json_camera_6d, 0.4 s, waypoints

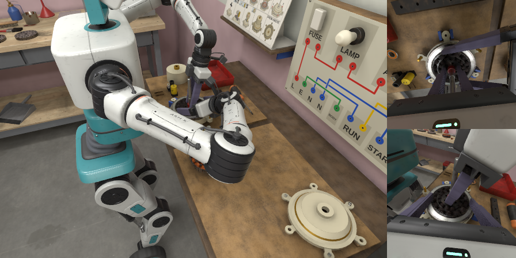R -1 -96 967, -47 -7 88, 82 -40 41, 118. L -10 -107 976, -20 78 59, 33 62 -71, 34. Base. Camera 649, -2 -74 -67
{"right": {"position": [-0.001, -0.096, 0.967], "rotation": [-0.322, -0.913, -0.250, 0.821, -0.401, 0.406], "gripper": 0.118}, "left": {"position": [-0.010, -0.107, 0.976], "rotation": [0.921, -0.056, 0.385, 0.334, 0.621, -0.709], "gripper": 0.034}, "base": [0.000, 0.000, 0.000]}

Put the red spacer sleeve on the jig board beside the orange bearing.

{"right": {"position": [0.000, -0.093, 0.969], "rotation": [-0.323, -0.915, -0.240, 0.823, -0.397, 0.407], "gripper": 0.118}, "left": {"position": [-0.010, -0.107, 0.976], "rotation": [0.921, -0.056, 0.384, 0.334, 0.620, -0.710], "gripper": 0.000}, "base": [0.000, 0.000, 0.000]}
